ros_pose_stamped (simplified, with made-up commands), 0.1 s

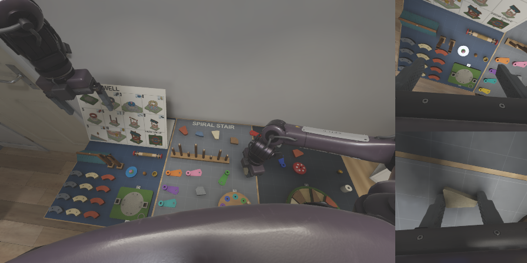R 340 -271 17, 0 0 -100, -100 -1 0, 48. L 497 279 346, 0 0 -100, 0 -100 0, 110. Base. Head -8 56. Camera 126 -10 704, 55 -8 -83, -14 -99 0
right_pose: {position: {x: 0.3404, y: -0.2706, z: 0.0173}, orientation: {x: 0.711, y: -0.703, z: 0.001, w: 0.000}}
right_gripper: {position: 0.0481}
left_pose: {position: {x: 0.4971, y: 0.2787, z: 0.3455}, orientation: {x: -1.000, y: 0.000, z: 0.001, w: 0.000}}
left_gripper: {position: 0.1100}
base: {forward: 0.0000, left: 0.0000, turn_left: 0.000}
head: {pan: -0.139, tilt: 0.977}

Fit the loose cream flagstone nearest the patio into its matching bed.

right_pose: {position: {x: 0.3405, y: -0.2707, z: 0.0221}, orientation: {x: 0.711, y: -0.703, z: 0.001, w: 0.000}}
right_gripper: {position: 0.0414}
left_pose: {position: {x: 0.4973, y: 0.2786, z: 0.3454}, orientation: {x: -1.000, y: 0.000, z: 0.001, w: 0.001}}
base: {forward: 0.0000, left: 0.0002, turn_left: 0.000}
head: {pan: -0.140, tilt: 0.977}
